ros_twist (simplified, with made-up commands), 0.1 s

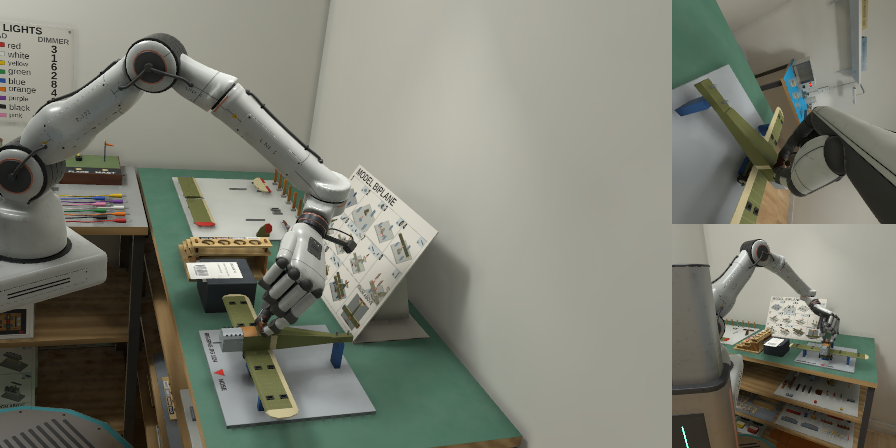R 242 -540 113, -53 24 -81, -53 -84 10, 4, tips 19 50 176, 22 86 177, 9 64 89, -15 61 79, -31 59 72. Base. Camera -599 -1291 793, 74 56 -38, 64 -75 16

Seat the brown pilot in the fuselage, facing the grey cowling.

twist: {linear: {x: 0.000, y: 0.000, z: 0.000}, angular: {x: 0.00, y: 0.00, z: 0.00}}
gripper: {position: 0.000}
thumb: {thumb_x: -0.009, thumb_y: -0.073, thumb_z: 0.021}
index: {index_x: -0.010, index_y: 0.062, index_z: 0.021}
middle: {middle_x: 0.000, middle_y: 0.000, middle_z: 0.000}
ring: {ring_x: 0.000, ring_y: 0.000, ring_z: 0.000}
little: {little_x: 0.000, little_y: 0.000, little_z: 0.000}
cmd_vel: {linear: {x: 0.000, y: 0.000}, angular: {z: 0.00}}
